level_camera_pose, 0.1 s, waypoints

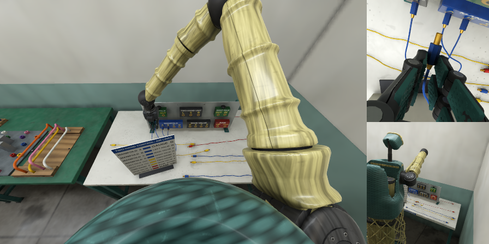R -189 626 522, 0 100 6, 100 0 1, 14. Base. Head -16 49. Camera 875, 0 75 66, 100 0 0
R453656380500600506600500501014 B500500500 E500500

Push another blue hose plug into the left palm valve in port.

R453657380500600507600500502000
